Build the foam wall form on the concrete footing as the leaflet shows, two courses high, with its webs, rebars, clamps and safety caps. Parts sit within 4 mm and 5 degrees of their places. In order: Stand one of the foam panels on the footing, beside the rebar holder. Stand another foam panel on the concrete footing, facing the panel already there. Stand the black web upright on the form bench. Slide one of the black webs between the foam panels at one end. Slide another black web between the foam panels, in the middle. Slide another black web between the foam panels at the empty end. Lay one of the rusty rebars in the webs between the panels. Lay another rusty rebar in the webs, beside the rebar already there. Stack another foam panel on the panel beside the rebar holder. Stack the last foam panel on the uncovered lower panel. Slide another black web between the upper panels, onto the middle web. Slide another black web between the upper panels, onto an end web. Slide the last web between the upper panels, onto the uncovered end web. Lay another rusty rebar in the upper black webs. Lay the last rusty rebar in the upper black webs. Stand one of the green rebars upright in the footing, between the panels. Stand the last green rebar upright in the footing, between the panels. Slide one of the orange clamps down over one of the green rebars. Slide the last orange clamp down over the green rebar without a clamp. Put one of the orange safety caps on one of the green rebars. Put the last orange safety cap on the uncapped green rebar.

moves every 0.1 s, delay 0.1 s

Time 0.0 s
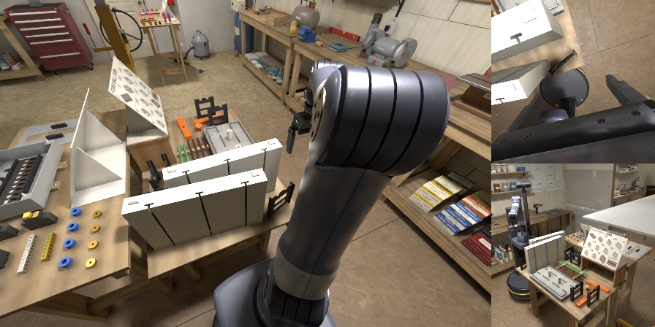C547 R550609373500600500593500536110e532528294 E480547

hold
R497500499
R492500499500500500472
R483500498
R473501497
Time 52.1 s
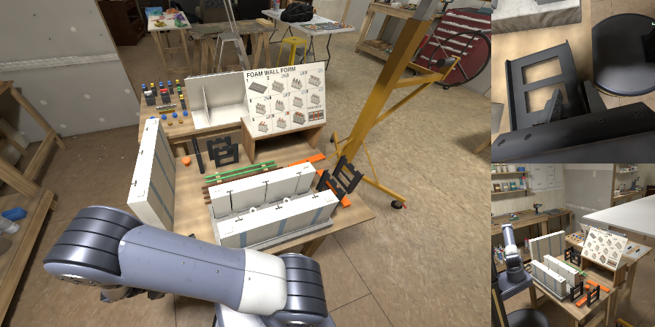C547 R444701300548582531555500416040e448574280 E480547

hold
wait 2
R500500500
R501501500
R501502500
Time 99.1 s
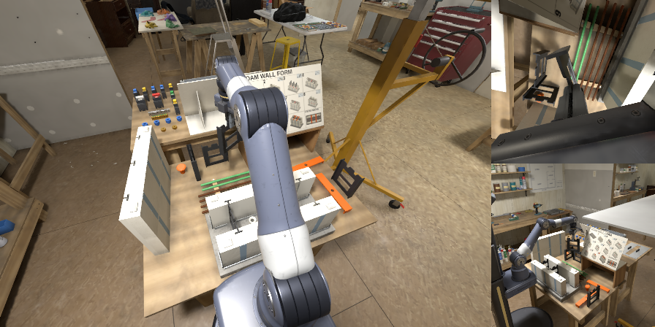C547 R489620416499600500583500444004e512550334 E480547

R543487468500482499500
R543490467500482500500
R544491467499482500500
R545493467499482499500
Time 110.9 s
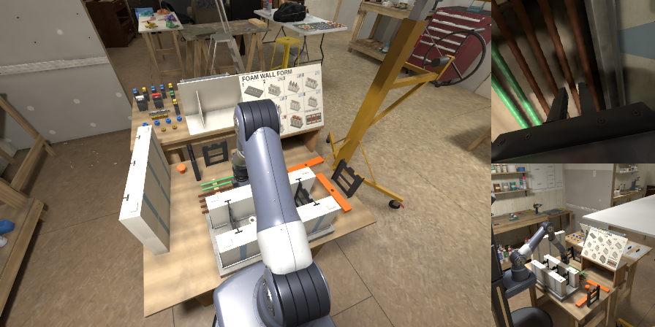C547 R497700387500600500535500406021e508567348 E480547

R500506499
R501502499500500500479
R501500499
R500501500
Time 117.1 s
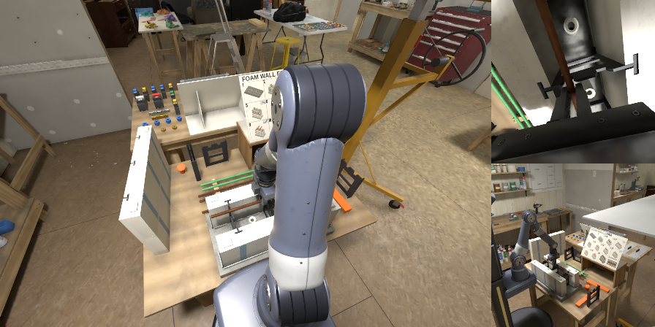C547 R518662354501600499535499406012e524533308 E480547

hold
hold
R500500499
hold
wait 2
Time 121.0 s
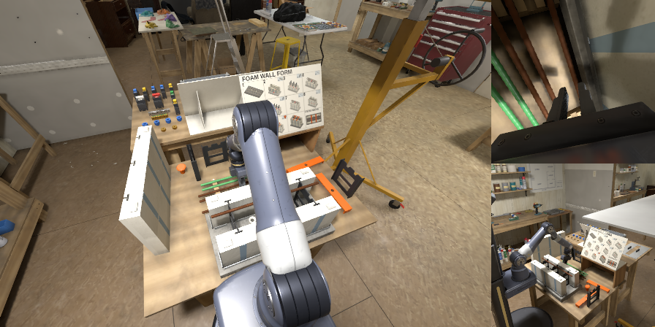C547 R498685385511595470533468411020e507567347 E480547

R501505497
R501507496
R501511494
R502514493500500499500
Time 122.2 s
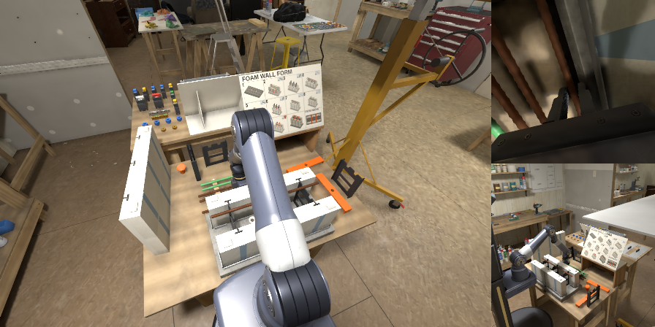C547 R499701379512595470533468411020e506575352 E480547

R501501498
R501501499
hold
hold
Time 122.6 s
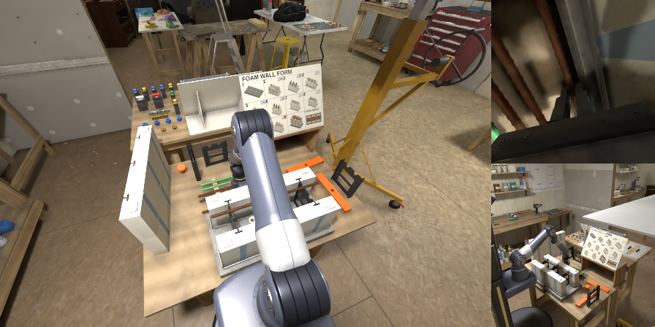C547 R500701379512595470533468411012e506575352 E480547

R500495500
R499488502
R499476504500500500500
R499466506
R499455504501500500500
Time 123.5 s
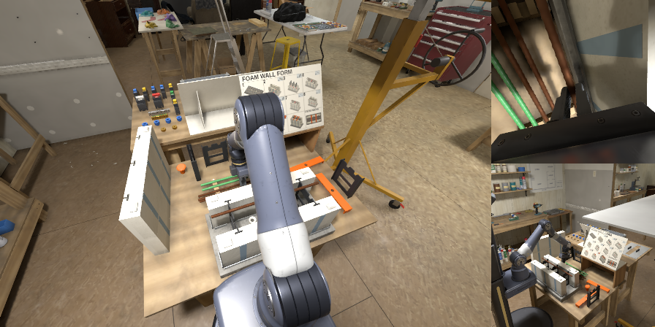C547 R499673381509596474534473410012e510553337 E480547

R507447490506500501500
R511453482506500502500
R515462475505500502500
R520473467505500502500
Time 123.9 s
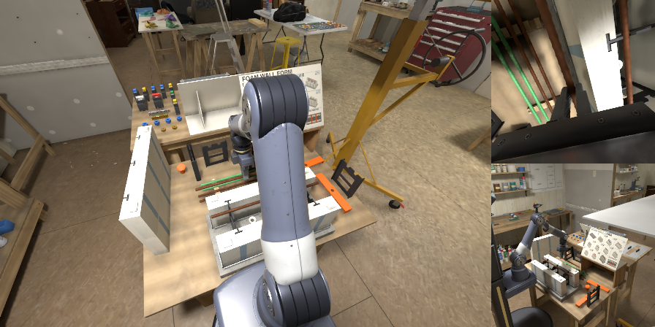C547 R502652375506598484535483408012e516538319 E480547

R525482461506500502500
R527491456506500502500
R528498455506500501500
R526503457505500501500
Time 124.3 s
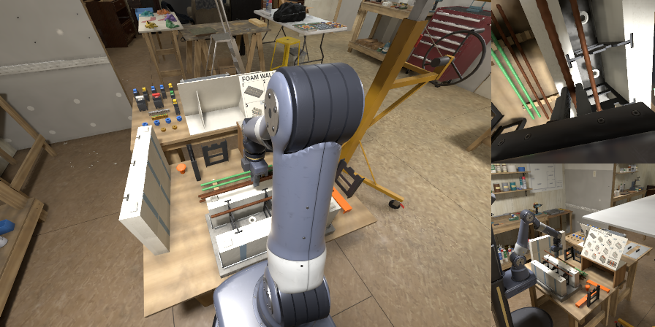C547 R513646358502600493535492407012e524529298 E480547

R524507461504500501500
R518512471503500501500
R512516481503500500500
R506515491
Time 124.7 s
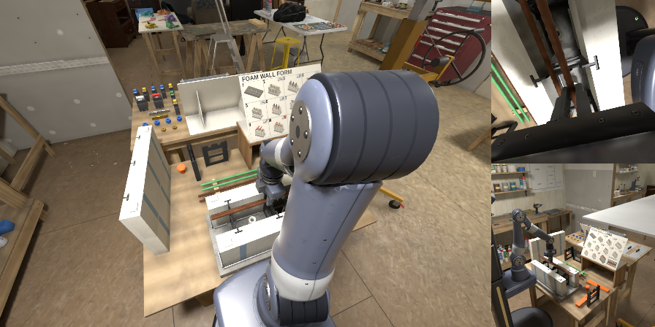C547 R522650343500600499536499407012e527527289 E480547

R502511497500500500500
R500505500
hold
hold
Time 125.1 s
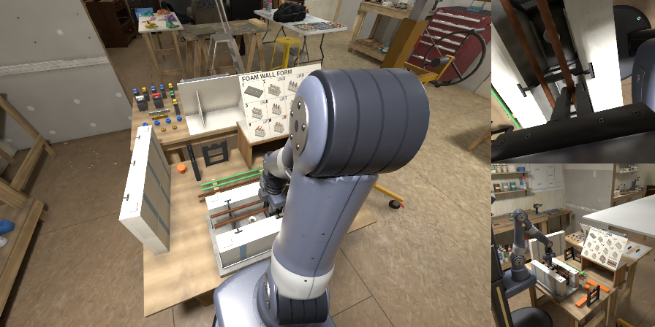C547 R523655342500600500536500407012e526528292 E480547

hold
hold
hold
R500499501
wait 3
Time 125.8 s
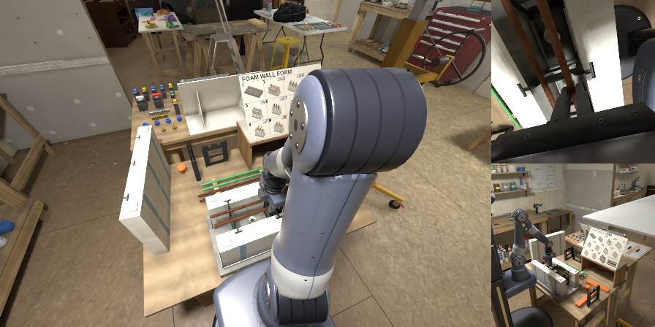C547 R523655342500600500536500407012e526528293 E480547

R501499500
R500500500
R500501500
R499503499500500499500
R499503499
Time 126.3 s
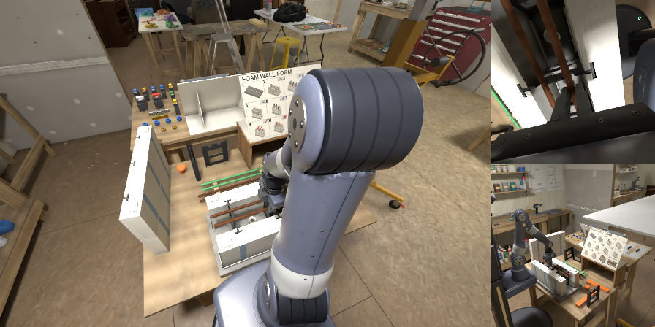C547 R523656342500600500536499407012e526528294 E480547

R500503500
R500504500
R500504500
R500503500
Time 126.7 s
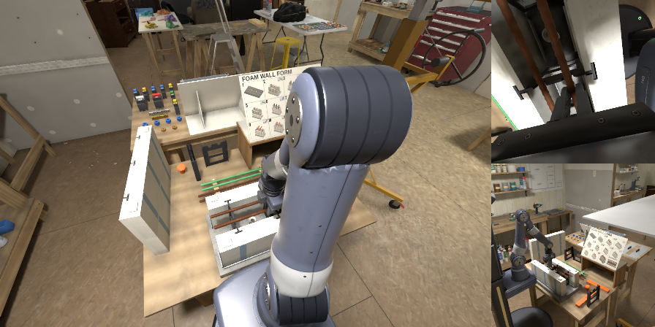C547 R522658342501600500536499407012e526528296 E480547

R501503500
R501504500
R501504500
R500503500
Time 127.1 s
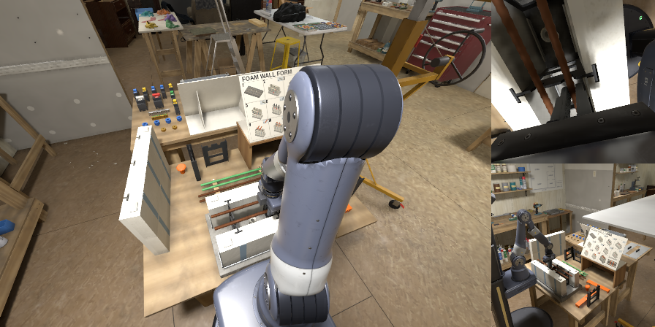C547 R523660342501600500536499407012e526529298 E480547

R500503499
R500503499
R500498500
hold
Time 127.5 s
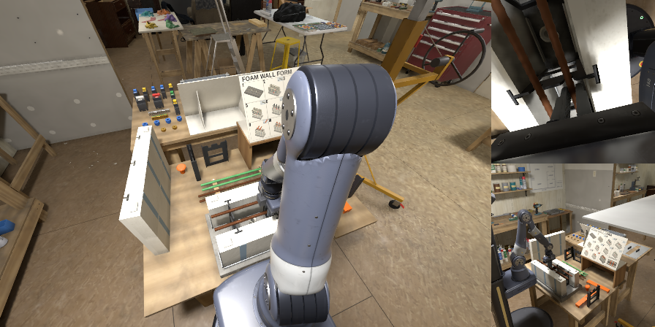C547 R522661342501600500536499407012e526529300 E480547

R501499500
hold
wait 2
R500500500500500500510
R500500500500500500508
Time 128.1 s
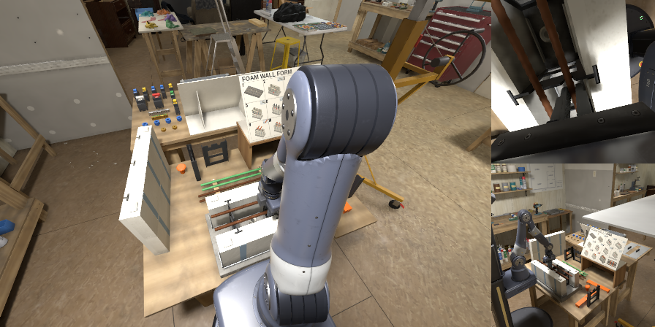C547 R523662342501600500536499407013e526530300 E480547

R500499500
hold
hold
hold
R501494500
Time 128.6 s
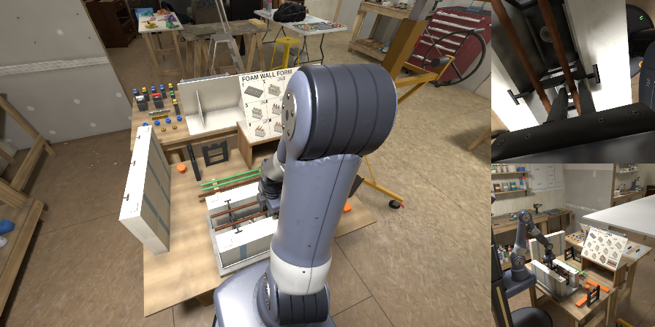C547 R522661342501600500536499407020e526529300 E480547

R501486500
R500478499
R498470499500498500540
R493462501500493500540
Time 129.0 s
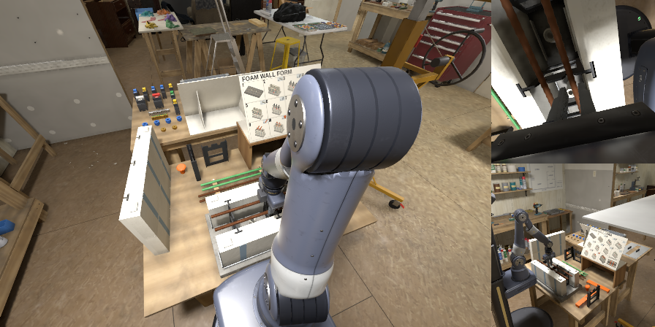C547 R522654342501600500536500407021e526528293 E480547

R487457503500488500540
R477458504500485500540
R467462506500483500539
R460470508499482500500
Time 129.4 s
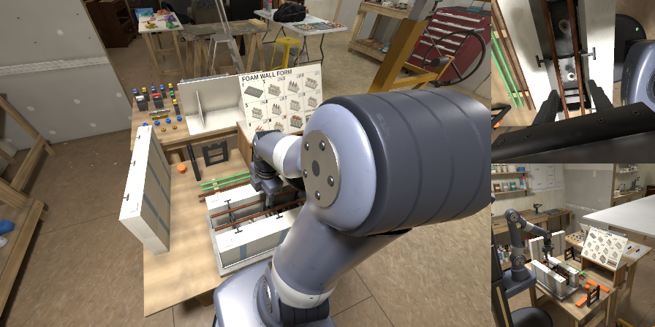C547 R512634344501600501556500417061e527526277 E480547

R457477509499482500500
R456483510500482501500
R456487510500481501500
R456490509499481501500
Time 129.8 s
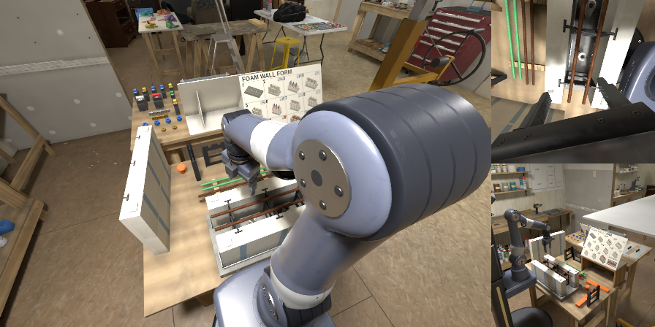C547 R493625348501600501577500436082e525526280 E480547

R456492509499482501500
R457494509500482501500
R457496509500482501500
R456497509500481501500
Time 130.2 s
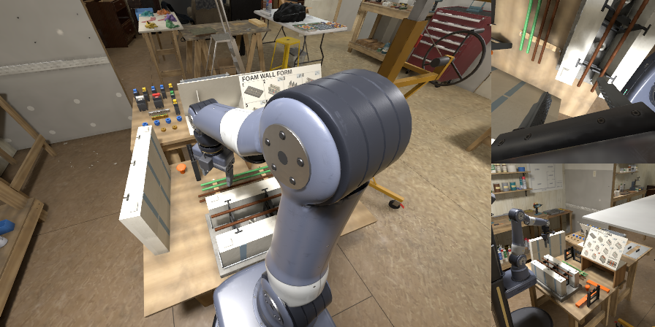C547 R474623351501600500591500459082e518527289 E480547

R456497509500481500500
R456497509500482500500
R455497509500482501500
R454496509500482501500
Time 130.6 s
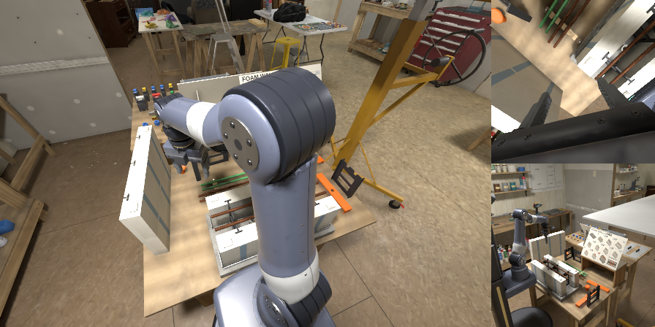C547 R454621355501600500599499487082e507531297 E480547

R451496510500482501500
R450497510500483501500
R452497510500484501500
R457496509500486501500
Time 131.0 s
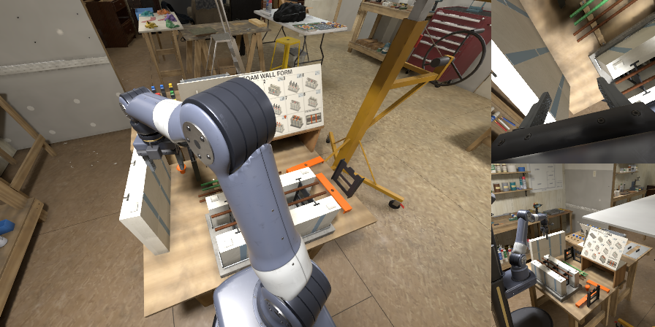C547 R432620359500600500599500514082e493539305 E480547

R466497507500490500500
R477498504500494500500
R487498502500497501500
R496498501
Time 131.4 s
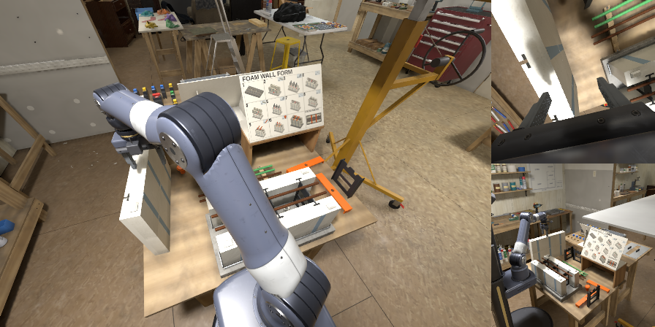C547 R420619362500600500597500524082e485544309 E480547

R500499500
hold
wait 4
R503498500
hold
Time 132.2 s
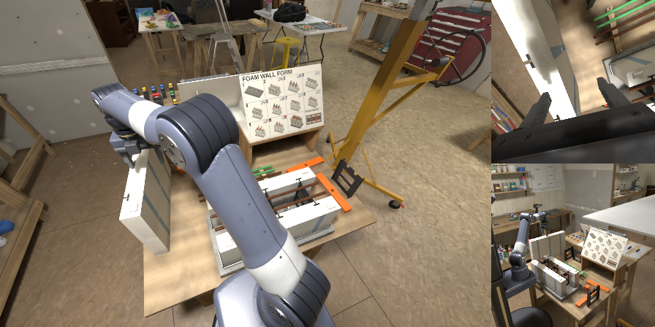C547 R420619362500600500597500524082e485544309 E480547

hold
R501499499
hold
R501497499
R501492500e500493500
R501484500e500484500
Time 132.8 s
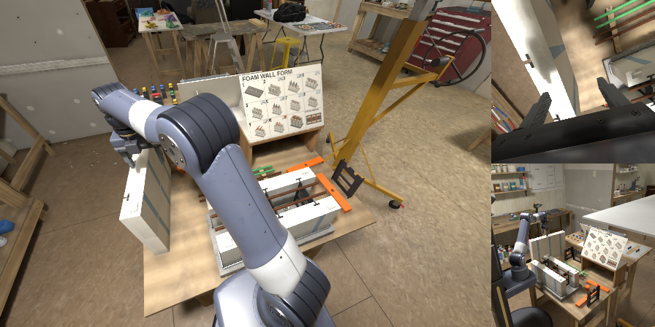C547 R420619362500600500597500524082e485543309 E480547

R502478500e500479500
R502474499e501479499
R501476499e500480499
R501478500e500480500
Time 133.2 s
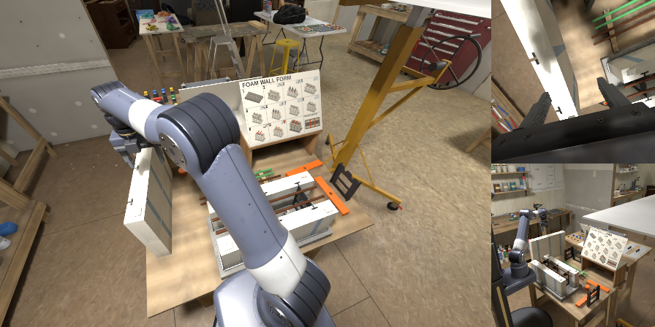C547 R420617362500600500597500524082e486543309 E480547

R501479500e500480500
R502479500e500480500
R502480499e500480500
R501481499e500480500
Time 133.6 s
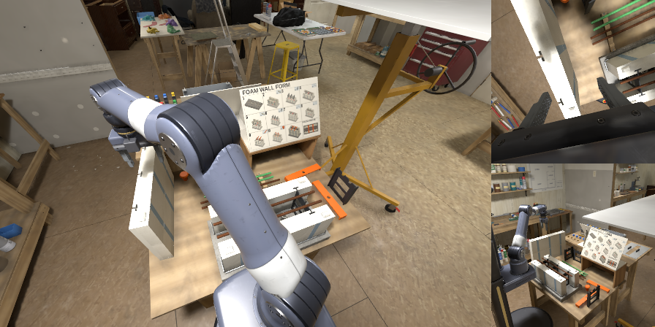C547 R420617362500600500597500524082e486544309 E480547

R501484499e499480500
R501491500e499487501
hold
hold
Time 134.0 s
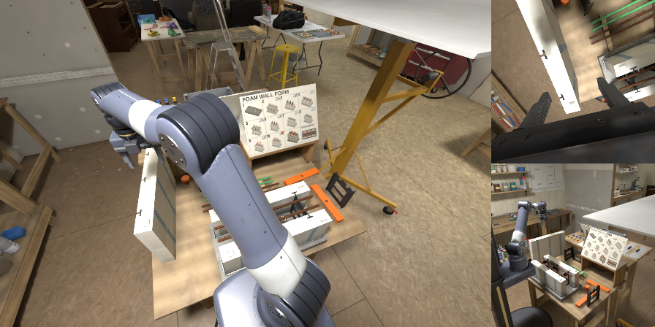C547 R420619362500600500597500524082e485545309 E480547

R502499499
hold
hold
R500502501
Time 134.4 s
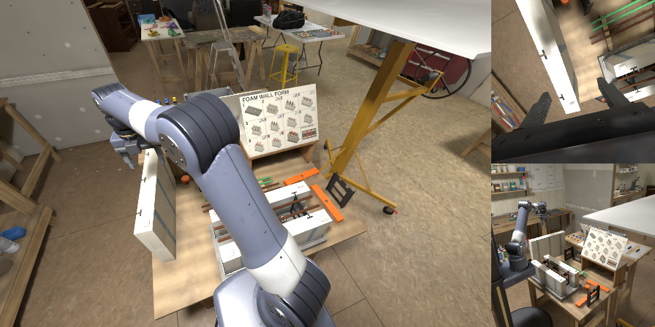C547 R420619362500600500597500524082e485544309 E480547

R497506504
R493515508500499500500
R488524512
R483532516
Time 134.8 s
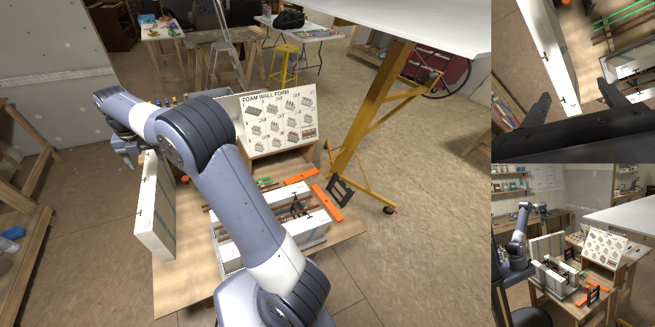C547 R417624364500600500597500525082e481549313 E480547

R480538519
R481538519
R484532516
R489523511
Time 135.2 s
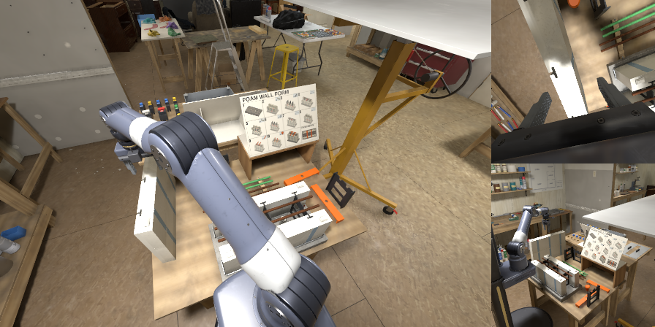C547 R409641372500600500597500525082e472563321 E480547

R493514507
R497506503
R500502501
hold
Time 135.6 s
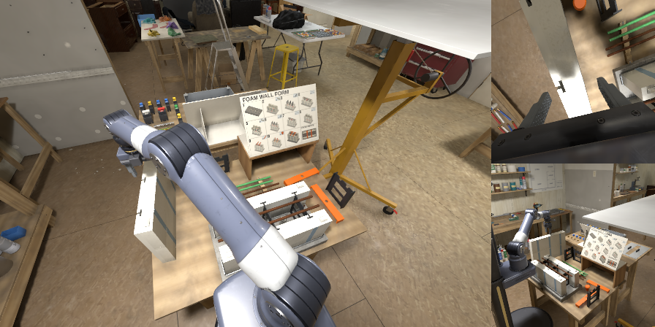C547 R406647375500600500597500525082e469567323 E480547

hold
R501500499
R501502499
R501505499
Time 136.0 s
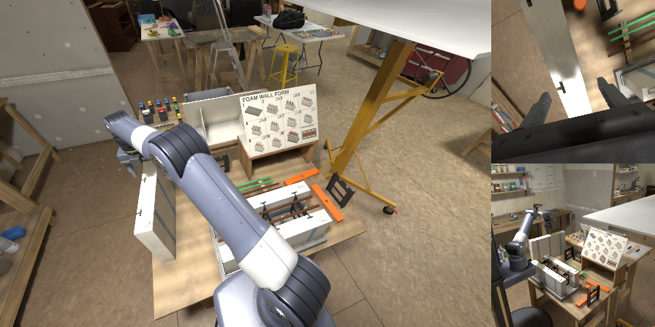C547 R405647375500600500597500525082e469567323 E480547

R500507498
R498511497500499500500
R497514497
R498517497
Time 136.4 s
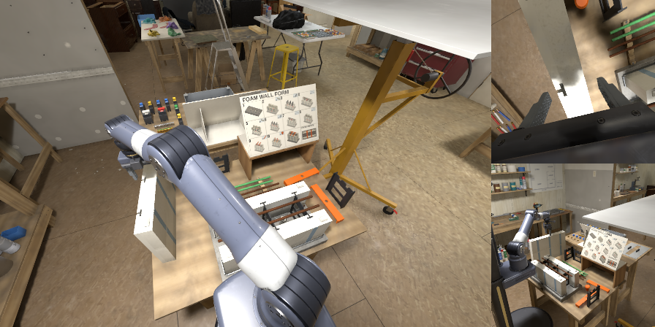C547 R404652374500600500597500526082e468569323 E480547

R500518498
R500518499
R501515499
R501512499
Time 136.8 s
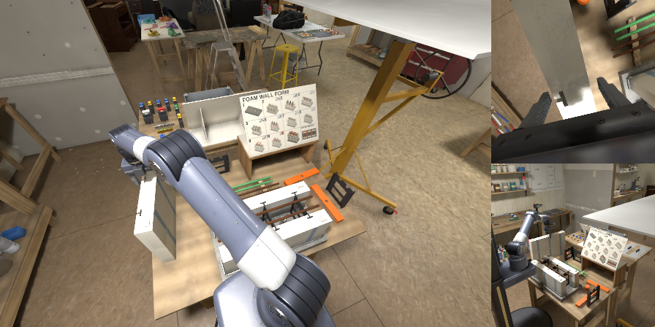C547 R404660374500600500597500526082e467572324 E480547

R501509499
R501505499
R501502499501500500460
R501501500501500500460
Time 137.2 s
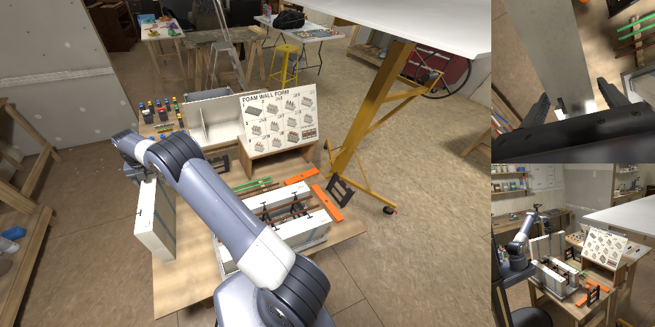C547 R404664374500600500597500526082e466573324 E480547

R501500500500500500460
R502500500500500500460
R502499499500500500460
R501499499500500500460
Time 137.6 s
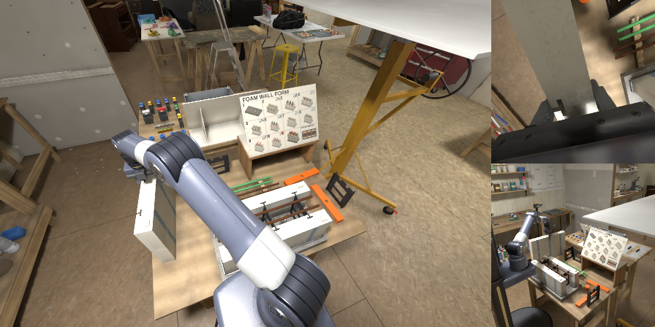C547 R404664374500600500597500526053e466573324 E480547

R501499499500500500490
R501499499500500500490
R502499499500500500490
hold
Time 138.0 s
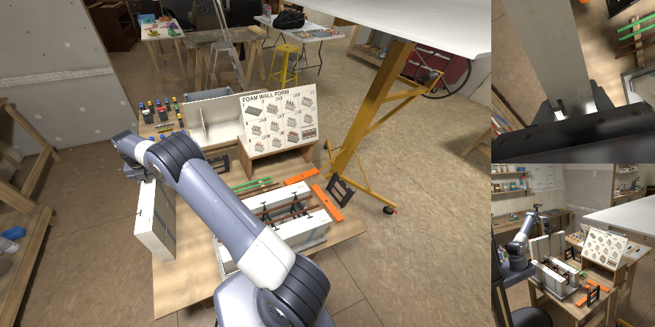C547 R404664374500600501597499526055e466573324 E480547

R501499500
hold
hold
R502495499
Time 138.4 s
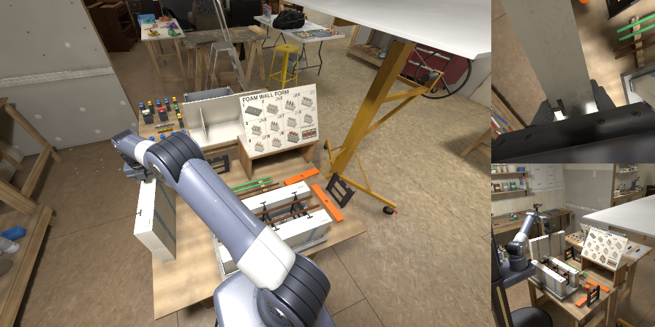C547 R404664374500600501597499526056e466574324 E480547

R502490499
R501484499
R501480500
R501482500
